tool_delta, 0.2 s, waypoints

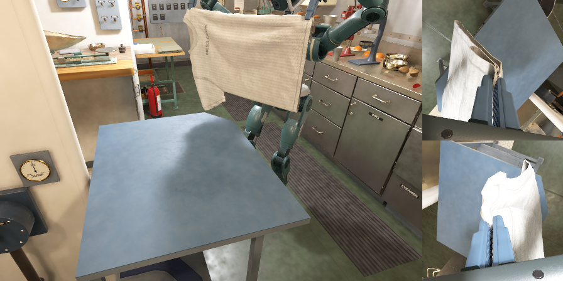R -100 109 1466, -26 92 -28, 62 39 68, 4. L 360 108 1049, -27 92 -29, -62 -40 -67, 4. Base. Camera 1490, 0 52 85, 100 0 0

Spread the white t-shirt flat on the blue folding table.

R500500500500500500502 L500500500500500500496 B503532480
